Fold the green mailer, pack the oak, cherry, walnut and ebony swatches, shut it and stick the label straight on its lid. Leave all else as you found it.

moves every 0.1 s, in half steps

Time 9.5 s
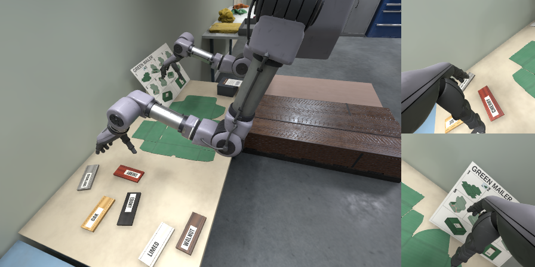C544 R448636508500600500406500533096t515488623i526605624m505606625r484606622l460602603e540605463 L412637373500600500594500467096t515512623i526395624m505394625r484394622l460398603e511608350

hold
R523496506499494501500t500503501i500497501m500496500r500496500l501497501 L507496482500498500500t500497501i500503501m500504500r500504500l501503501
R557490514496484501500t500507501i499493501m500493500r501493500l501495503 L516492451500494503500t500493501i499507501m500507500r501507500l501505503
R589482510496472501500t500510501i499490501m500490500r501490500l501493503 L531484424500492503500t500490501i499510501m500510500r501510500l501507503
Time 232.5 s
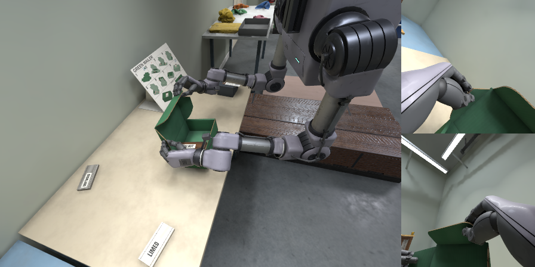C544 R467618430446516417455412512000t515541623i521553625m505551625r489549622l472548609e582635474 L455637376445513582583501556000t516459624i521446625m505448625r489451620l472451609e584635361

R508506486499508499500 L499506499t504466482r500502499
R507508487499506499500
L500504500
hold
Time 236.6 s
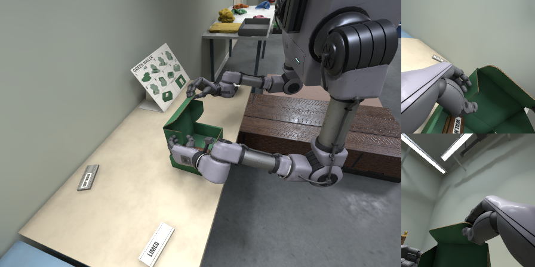C544 R481618426437516424457411517000t516540623i521553625m505551625r489549621l472548608e601633465 L470638382492525597600500508036t515476625i523422625m505430625r487430622l467430609e581635338

L499500504500512500500i500505501
Li499506500
Li499506500
Li500505500
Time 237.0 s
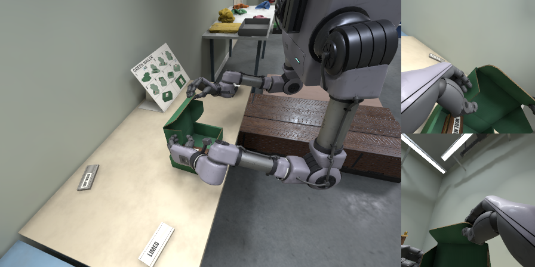C544 R481618426437516424457411517000t516540623i521553625m505551625r489549621l472548608e601633465 L470638383496524597600500504033t515476625i523428626m505430625r487430622l467429609e579634335

hold
L499500499i500503500
L496500490
L490500479
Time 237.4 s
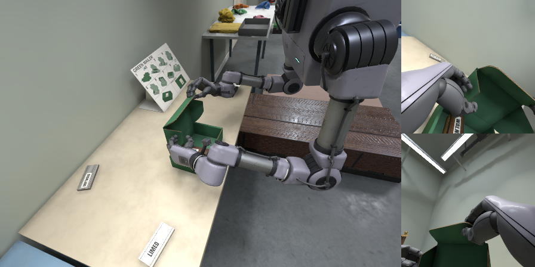C544 R481618426437516424457411517000t516540623i521553625m505551625r489549621l472548608e601633465 L469638381496525597600499504031t515476625i522431626m505430625r487430622l467429609e578634334

L486500466
L482500456i500499499
L480500452i500498499
L480500455i500498500
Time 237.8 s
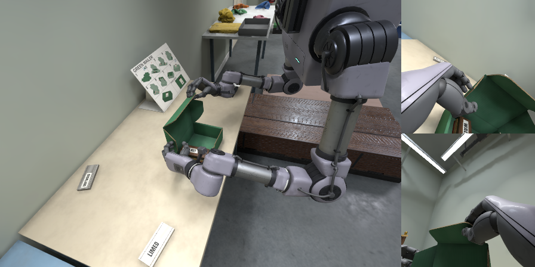C544 R481618426437516424457411517000t516540623i521553625m505551625r489549621l472548608e601633465 L466638373496524597600500504031t515476625i523430625m505430625r487430622l467429609e575632324

L486500469
Li500500501
Li500501500
hold
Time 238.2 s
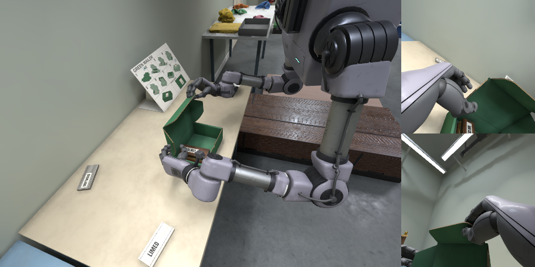C544 R481618426437516424457411517000t516540623i521553625m505551625r489549621l472548608e601633465 L464638370496525597600500504031t515476625i523430625m505430625r487430622l467429609e573630320

hold
hold
hold
L501502501
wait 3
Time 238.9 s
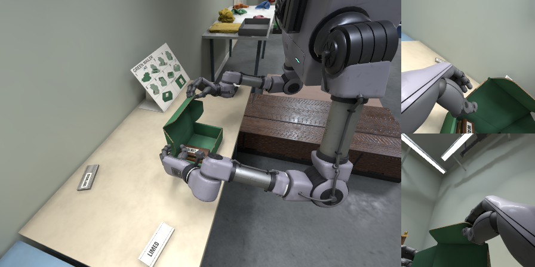C544 R481618426437516424457411517000t516540623i521553625m505551625r489549621l472548608e601633465 L465638370496525597600500504032t515476625i523430625m505430625r487430622l467429609e573630320

Rt501516494i499490496m500495498r500496498 L496500487t500503500i500497500m500497500r500497500l499496500
Rt500501500i500499500m500499500r500499500 L489500475t500505500i500495500m500496500r500495500l499495500
Rt500499500i500501500m500501500r500501500l500501500 L486500466
R500502500 L486498469m500498500
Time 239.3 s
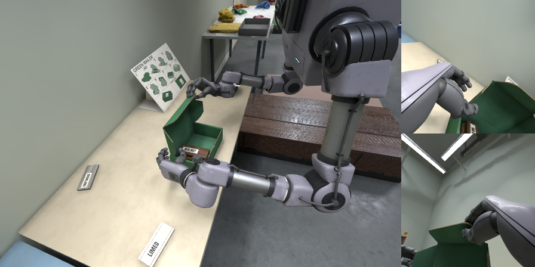C544 R481618426437516424457411517000t516538624i521555625m505552626r489550622l472548608e601633465 L462638365496524597600499504040t515481625i523426625m505426625r487425622l466425609e571628316

R503500503499502496500t500500499i500501499m500501499r500501499l500502500 L487500479499506499500
R507498507496506493500t500500499m500501499l500502500 L489500492496510499500
R513498521497506494500t500496500i500505500m500505500r500505500l499505500 L487500499496514499500
R517500537t500491500i501509500m500510500r499510500l497512501 L487498501496514499500
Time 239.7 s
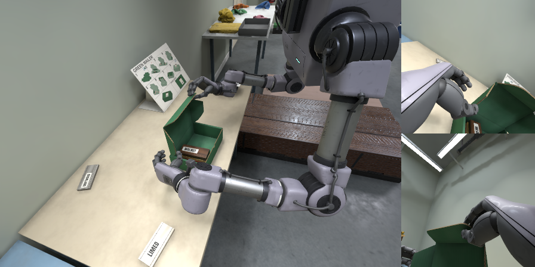C544 R483618429436517425454413520006t516536623i521558625m505556625r489554621l471552608e604633466 L460638363504527596600498497041t515481625i523425625m505425625r487425622l466425609e566627313

R523500554t500488501i501511501m500513501r499512500l497516501 L486498503496516499500
R525500562t499488501i501512501m500513501r499513500 L484498504496516499500
R527500566504496496500t499489500i501511500m500512500r499510500l497513500 L483498503497518500500
R523500562507492490500t500493500i501507500r499511501l498510500 L484498504497520500500
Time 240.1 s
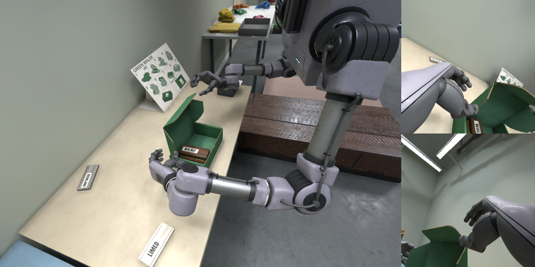C544 R488618442437520425452414517036t515521624i523572625m505572625r487569621l467570609e606626494 L457638364516529594599498484041t515481625i523425625m505425625r487425622l466425609e558626314

R511504545504486487500 L482496504497520500500
R499512524497482486500 L483496506497520500500
R492516511494478483500 L483496503496520501500
R487520510493478479500 L483496503496520501500
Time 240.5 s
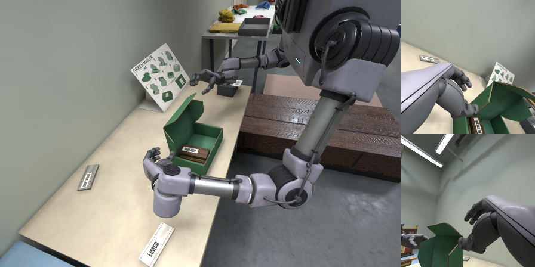C544 R489621447451526417440420510040t515519624i523574625m505574625r487575622l466575609e602619509 L455637364529531590595498470041t515481625i523425625m505425625r487425622l466425609e547624317

R486522511493484476500 L483496508499520501500
R487522510493488473500 L486498508499522501500
R490522507492490472500 L486496506497522503500
R490520507493490470500 L487496507497520503500
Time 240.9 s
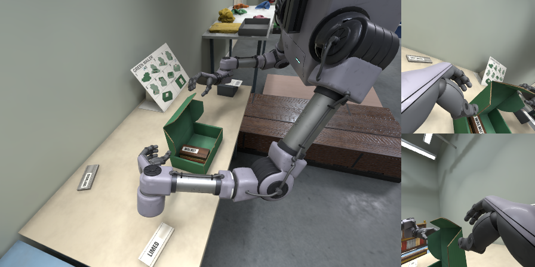C544 R487626449464529411425434508040t515519624i523574625m505575625r487575622l466575609e599620508 L452636366542533585590499456041t515481625i523425625m505425625r487425622l466425609e536620321

R490520507493492467500 L487496510499520501500
R490518507493492467500 L489498508499518501500
R492518506494492466500 L487496507499518501500
R493518507496492465500 L490496507499518501500
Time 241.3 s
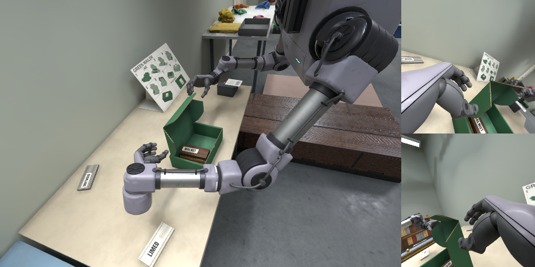C544 R485630450477532408411454506040t515519624i523574625m505575625r487575622l466575609e597622506 L450636367553533578583499444041t515481625i523425625m505425625r487425622l466425609e526615325

R492516506496494462500 L492496508499516501500
R492516506497496460500 L493498510499514501500
R493514501496498459500 L494498508499514499500
R493514499497500458500 L496498507499514499500
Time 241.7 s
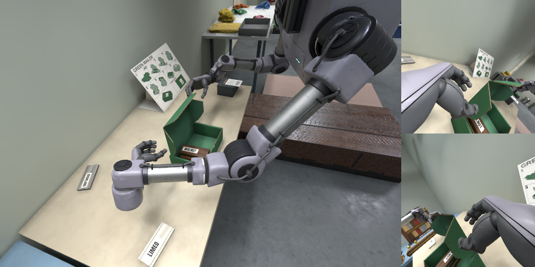C544 R484633451490534407402481504040t515519624i523574625m505575625r487575622l466575609e595624503 L449635369561534572577499436041t515481625i523425625m505425625r487425622l466425609e518610329

R492512497497502460500 L496498507500512500500
R492508492497504466500 L499498510500510500500
R486504472497502477500 L510498527
R483500458 L518500541
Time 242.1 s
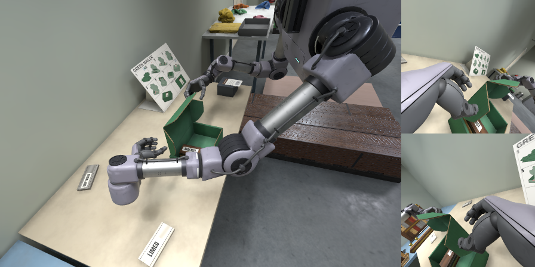C544 R482635447496534406400502505040t515519624i523574625m505575625r487575622l466575609e591629495 L450635373565534568573499431041t515481625i523425625m505425625r487425622l466425609e514607332

R489500466 L516502530
R496500487 L504500513
hold
hold
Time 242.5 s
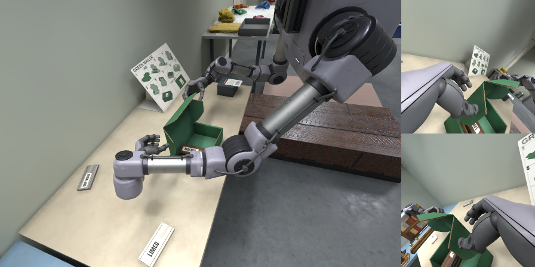C544 R481635444496534406400502505040t515519624i523574625m505575625r487575622l466575609e589632487 L451635376565534568573499432041t515481625i523425625m505425625r487425622l466425609e517611334

R496500487500502503500 L501500513
R489500475 L503500525500502503500
R489500469504500501500 L511500528499502504500
R494498472508500500500 L517498523496500504500
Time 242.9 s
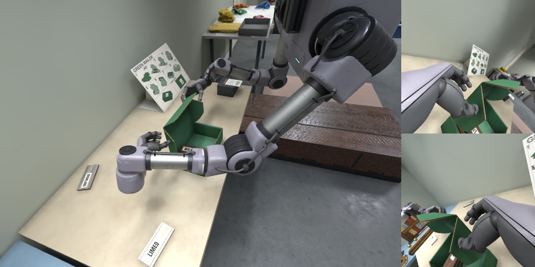C544 R479635439495536407400500506040t515519624i523574625m505575625r487575622l466575609e587634480 L452635380565536567572499431041t515481625i523425625m505425625r487425622l466425609e518612337

R500498475508500500500 L523500520494500506500
R500500477508500500500 L523500520494500506500
R497500480507500499500 L517498520494500506500
R497498483508500500500 L513498516496500507500
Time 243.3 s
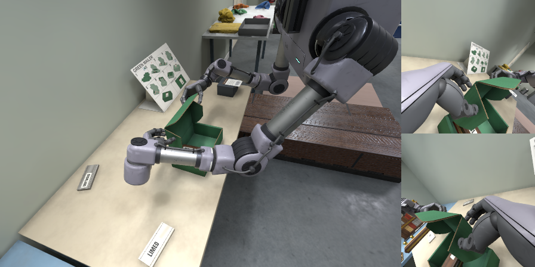C544 R479635435495541409400501506040t515519624i523574625m505575625r487575622l466575609e585635470 L456635384563541566572499431041t515481625i523425625m505425625r487425622l466425609e524617339

R507500484507500507500 L516500507501500510500
R517502486507500516500 L521504499506500514500
R528508486510500521500t500501501 L531508492508500520500t501499499
R535512484513502527500 L537510486513500527500
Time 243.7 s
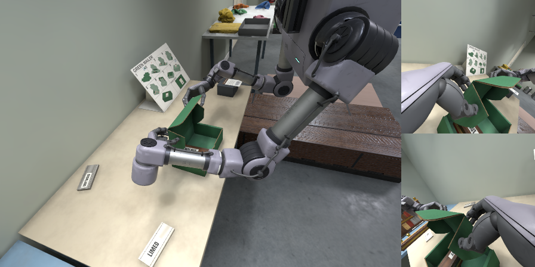C544 R482636432490546412401488506040t515519625i523574625m505575625r487575622l466575609e589635464 L461636384558546567572511431041t515481624i523425625m505425625r487425622l466425609e529621337

R541516482513502533500 L541516482516500533500
R544522479514500537500 L544522482517500537500
R542526480517500540500 L544528482517498540500
R544532482518500541500i500499500 L545532480518498541500i500501500
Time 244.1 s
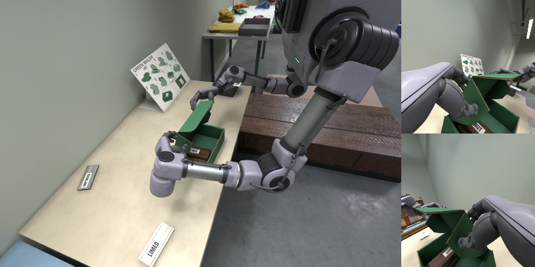C544 R490640429475551418408461503041t515519625i523575625m505575625r487575622l466575609e603633457 L469640380544552574565538434041t515481624i523424625m505425625r487425622l466425609e542626330

R542538480518500541500t500500499 L544538482518500541500t500498500m500501500r500503500l501503500
R540544483518500541500 L540542483520500542500t500494500i500504500m500502500r500505500l501505500
R534546486518500541500 L533546487518500541500t501490499i500506499m500503499
R530546487517498540500i500498500 L528546489518500538500t500492499
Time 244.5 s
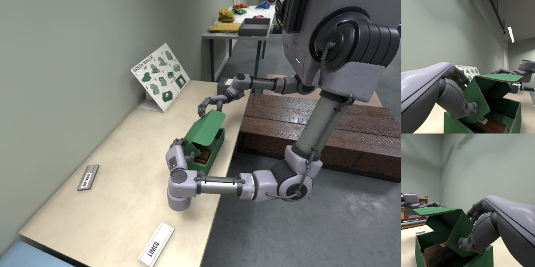C544 R498649425460552425423436496041t515519624i523576626m505575625r487575622l466575609e613629457 L476649377528552580550564441035t515476624i523426625m505427625r487429622l467429609e551628324

R521542490514498537500 L521544490516500535500t500495500r500503500l500502500
R514538494514498531500 L516538493513500530500t500499500i500503500m500502500l500502500
R510530496510500524500t501501500i500498500 L510532496510500524500t500501500i500502500r500501500
R506522497508500517500 L506524497507500518500t501502500i500501500m500501500l500501500
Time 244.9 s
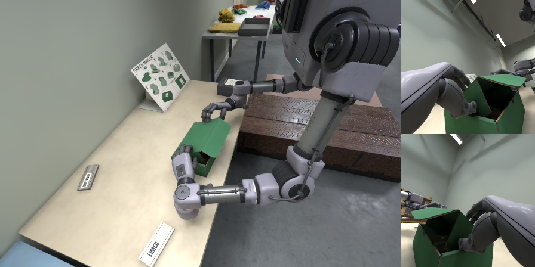C544 R500656424450549429438422490041t515518624i523574626m505575625r487575622l466575609e615629463 L479656376517549585535578448034t515476624i523427625m505428625r487430622l467431609e553628323

R500498503503504500500 L497500497496496501500
R496474510499506482500 L489476497486494483500t500502500i500500501
R490456518492506466500i500500499 L477458494482494467500l500501500
R483450528484504459500 L469450492480498460500i500501500m500500501
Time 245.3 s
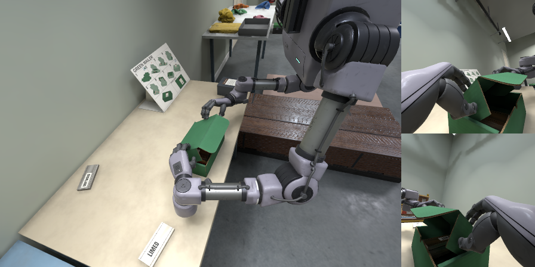C544 R499651427455554429426433494040t515519624i523574625m505575625r487575622l466575609e617628460 L476651374522554581547567442036t515478624i523426626m505428625r487431622l467432609e554628322

R482452541483502460500 L459452484483500460500t500502501i500500499m500498501r500497500l499497500
R486460551484500465500i500501500 L455460475486500466500t500502501r500495500l499493500
R500474559489500475500i500501501 L458474460490500476500t500503501i500498500m500498500
R511484562493500484500 L463486452493500484500i500499500r500497500
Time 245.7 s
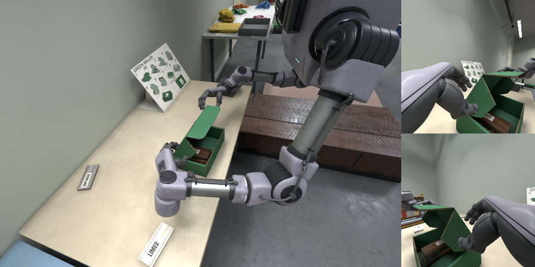C544 R498643438468556423413450500040t515519624i523575625m505575625r487575622l466575609e615628470 L468643368534556576559550437040t515481625i523426625m505426626r487426622l466426609e545624320

R513492541497502492500 L480494466
R504498516 L493498487
hold
hold
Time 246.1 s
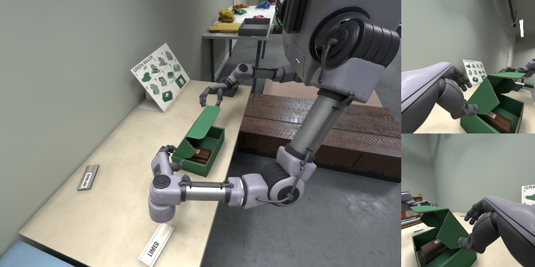C544 R499643441469556423412453501040t515519624i523575626m505575625r487575622l466575609e616626480 L466643364535556575560548436041t515481625i523426625m505425625r487425622l466425609e542622318

hold
hold
R470506493514490511500t500496500i500503500m500504500r500504500l499504500 L506484508496500490500t500502500i500497501m500497500r500498500l499497500
R436510487530480521500t500493500i501507500m500507500r499507500l498507500 L508466520492500480500t500506500i501494501m500494500r499494500l499494500
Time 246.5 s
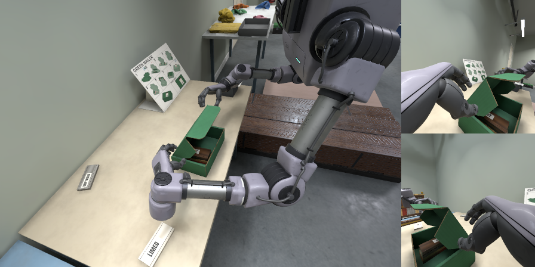C544 R496644441469559426415448494044t515517624i523576626m505577625r487577622l466577609e614627479 L467641366538556574562544435044t515482625i523424626m505424626r487424622l466423609e542622318

R408512482542474528500t500490500i501510500m500510500r499510500l498510500 L508450528487500476500t500509500i501491500m500491500r499491500l499494500
R401516477547470530500l499506500 L511446531486498472500t500510500i501491500m500491500r499491500l498491500
R402524470548468528500l499504500 L517448531483498469500
R401532460549466527500l500501500 L523448537482498467500i500497500r500497500
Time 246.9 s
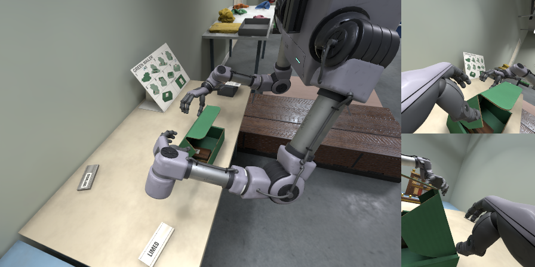C544 R475649436470575442432440458061t515509624i524585626m505585625r486585622l464586609e588635470 L470630372548555568570522432064t515493625i524414626m505414626r486414622l464413609e543623320

R409544446547466521500 L525454542480498469500
R421554435544466516500 L531466548480498469500
R442560431541466513500 L538484558482496470500
R463558441537470508500 L541498566487496476500
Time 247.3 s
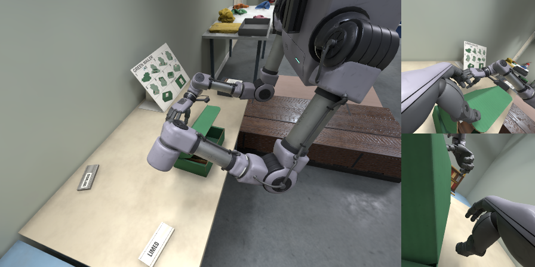C544 R460660423473587459453451427061t515509624i524585626m505585625r486585622l464586609e564634453 L477624383558553562574498433065t514493625i524414626m505414625r486413622l464413609e543627330

R497560460523482506500 L544504578493498487500
R521556479 L541504583
R525538494500500500500 L527502558
hold
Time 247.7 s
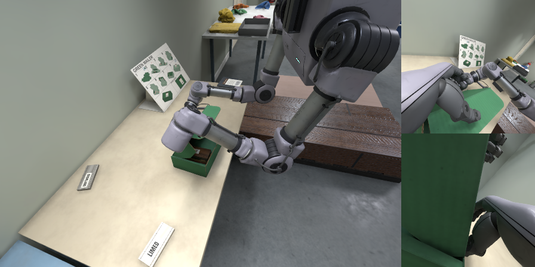C544 R463670420474589463458455421061t515509624i524585626m505585625r486585622l464586609e562633448 L485625397560551562574494433065t515493625i524414626m505414626r486413622l464413609e548631348

L499498499500500500500
R497498497
hold
hold
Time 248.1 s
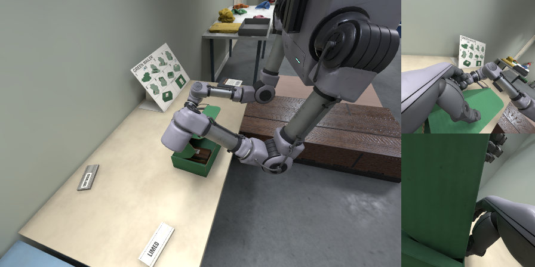C544 R463670419474589463457455421061t515509624i524585626m505585625r486585622l464586609e563633448 L484625396560551562574494433065t514493625i524414626m505414626r486413622l464413609e548631348

hold
L499500499
R499498499 L499500499
hold
